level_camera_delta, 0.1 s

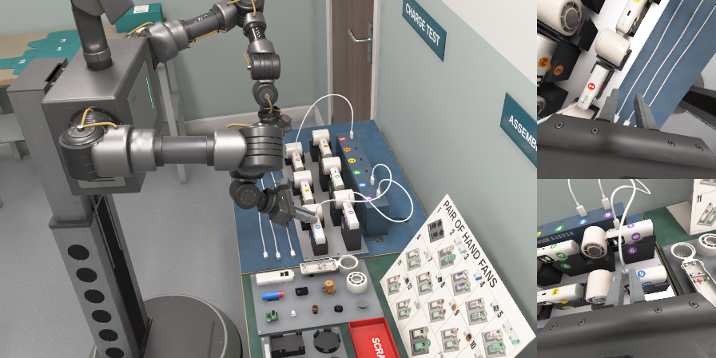R 42 1027 1240, 84 54 10, 11 0 -99, 10. L -47 1006 1525, 12 97 -20, -91 2 -41, 28. Base. Camera 1105, -4 58 81, 100 8 0

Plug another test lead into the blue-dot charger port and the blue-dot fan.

R499512500500500504490 L502501500500500500500 B500500500
